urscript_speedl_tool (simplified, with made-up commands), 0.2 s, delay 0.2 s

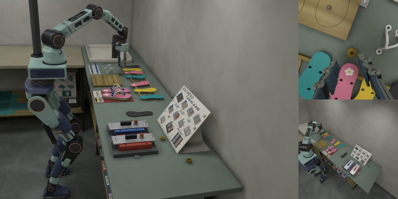R -173 730 2258, 1 100 -1, -78 1 62, 43. Base. Camera 1559, 3 41 91, 100 -8 0

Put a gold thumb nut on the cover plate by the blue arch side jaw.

speedl(in_tool([-0.010, 0.011, 0.038, 0.00, -0.01, -0.02]), a=5)
rq_move(176)
set_base([0.000, 0.000, 0.00])
